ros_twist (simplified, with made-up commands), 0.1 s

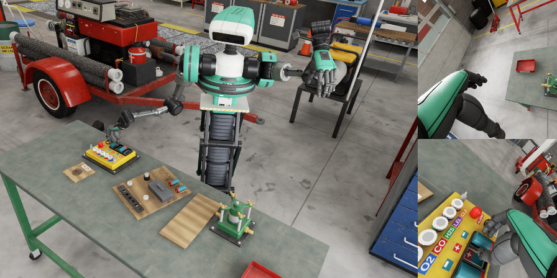R 184 -614 78, 2 -1 -100, -54 -84 0, 29, tips 15 25 124, 24 69 125, 6 69 125, -10 42 57, -22 41 52. L 537 288 643, 0 0 -100, -99 -12 0, 96, tips 15 12 123, 21 -106 124, 4 -106 125, -13 -107 122, -28 -104 102. Base. Camera 1637 -149 1103, -83 4 -55, 0 100 7

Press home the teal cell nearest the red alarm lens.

right_twist: {linear: {x: -0.032, y: -0.021, z: 0.052}, angular: {x: 0.00, y: 0.00, z: 0.00}}
right_gripper: {position: 0.030}
right_thumb: {thumb_x: 0.000, thumb_y: 0.000, thumb_z: 0.000}
right_index: {index_x: 0.000, index_y: 0.000, index_z: 0.000}
right_middle: {middle_x: 0.000, middle_y: 0.009, middle_z: 0.000}
right_ring: {ring_x: 0.000, ring_y: 0.000, ring_z: 0.000}
right_little: {little_x: -0.001, little_y: 0.004, little_z: -0.017}
left_twist: {linear: {x: 0.000, y: 0.000, z: 0.000}, angular: {x: 0.00, y: 0.00, z: 0.00}}
left_gripper: {position: 0.096}
left_thumb: {thumb_x: 0.000, thumb_y: 0.000, thumb_z: 0.000}
left_index: {index_x: 0.000, index_y: 0.000, index_z: 0.000}
left_middle: {middle_x: 0.000, middle_y: 0.000, middle_z: 0.000}
left_ring: {ring_x: 0.000, ring_y: 0.000, ring_z: 0.000}
left_little: {little_x: 0.000, little_y: 0.000, little_z: 0.000}
cmd_vel: {linear: {x: 0.000, y: 0.000}, angular: {z: 0.00}}
